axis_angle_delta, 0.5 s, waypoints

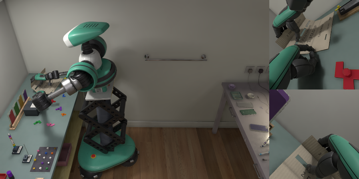R 587 -178 61, 58 -9 -81, 81 13 57, 32, tips 15 24 125, 21 71 125, 4 70 125, -13 70 122, -28 72 109. L 486 -59 -8, 9 -25 -96, -36 90 -26, 0, tips 33 -78 94, 28 -111 121, 5 -40 64, -10 -37 59, -22 -37 54. Base. Camera -362 1464 1322, 4 -79 -61, -100 -5 0

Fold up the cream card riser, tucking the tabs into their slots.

right position: 0.9 -0.4 -2.4; rotation: -0.18 -0.98 0.09 5.7; gripper: 3.1; thumb: 0.0 0.0 -0.1; index: -0.1 -0.3 0.0; middle: 0.0 0.0 0.0; ring: 0.0 0.0 0.0; little: 0.0 0.0 0.0
left position: 0.2 0.3 -1.2; rotation: 0.93 0.36 0.07 2.6; thumb: 0.0 0.0 0.1; index: -0.2 1.3 0.3; middle: 0.0 0.0 0.0; ring: 0.0 0.0 0.0; little: 0.0 0.1 0.1
base: 0.0 0.0 0.0
